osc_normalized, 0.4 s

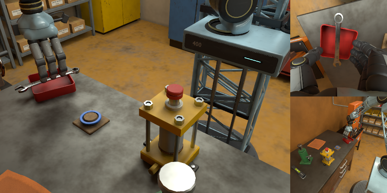R 608 -360 979, 2 5 -100, 28 96 5, 87, tips 0 -62 176, 30 50 178, 0 48 178, -30 50 178. Base. Camera 1010 342 1398, -65 -49 -58, -61 79 0

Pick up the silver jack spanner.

[0.000, 0.000, 0.000, 0.000, 0.000, 0.000, 0.16, 0.000, 0.066, 0.001, 0.000, -0.030, 0.000, 0.000, -0.022, 0.000, 0.000, -0.042, 0.000, 0.000, 0.000, 0.000]
